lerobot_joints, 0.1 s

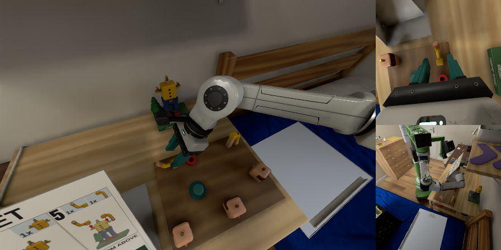R joints 22 88 -100 102 -67 62 -59, 643 313 99, -35 39 -85, 76 65 -1, 45. Torso joints 341. Base. Head 20 53. Camera 512 220 454, 57 21 -80, 34 -94 0
{"j1.pos": 21.7, "j2.pos": 87.6, "j3.pos": -100.5, "j4.pos": 102.0, "j5.pos": -67.3, "j6.pos": 61.8, "j7.pos": -59.0, "grip.pos": 47, "t1.pos": 340.5, "forward.pos": 0.0, "left.pos": 0.0, "turn_left.pos": 0.0, "pan.pos": 19.8, "tilt.pos": 52.8}

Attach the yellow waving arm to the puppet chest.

{"j1.pos": 20.8, "j2.pos": 85.3, "j3.pos": -102.7, "j4.pos": 101.3, "j5.pos": -69.7, "j6.pos": 59.7, "j7.pos": -59.1, "grip.pos": 47, "t1.pos": 340.6, "forward.pos": 0.2, "left.pos": 0.1, "turn_left.pos": 0.0, "pan.pos": 19.7, "tilt.pos": 52.7}
